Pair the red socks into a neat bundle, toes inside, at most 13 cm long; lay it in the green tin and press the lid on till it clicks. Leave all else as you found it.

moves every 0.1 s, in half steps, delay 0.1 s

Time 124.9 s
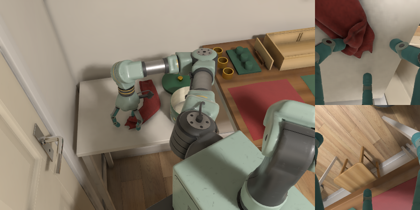C549 R608685354500600500450500587142t500418647i571541647m429541647e649639298 L462715416497599485574492433079t500548647i541476647m459476647e533656434

L495494471
L495496468
L495496471
L494498474
L495498478
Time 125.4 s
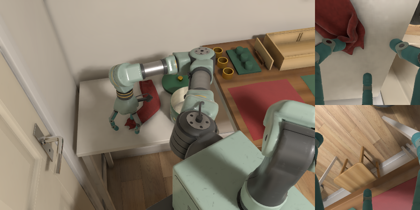C549 R608685354500600500450500587142t500418647i571541647m429541647e649639298 L461714411497599485574492433079t500548647i541476647m459476647e531655434

L496498483
hold
hold
hold
hold
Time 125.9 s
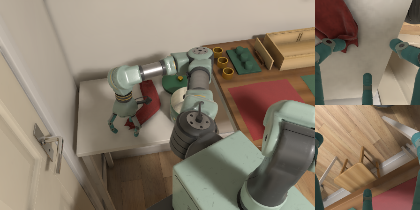C549 R608685354500600500450500587142t500418647i571541647m429541647e649639298 L461714409497599485574492433079t500548647i541476647m459476647e530655434

L499498496
L498498491
L497500487
L495500481
L496502475
L495502471
L495502471
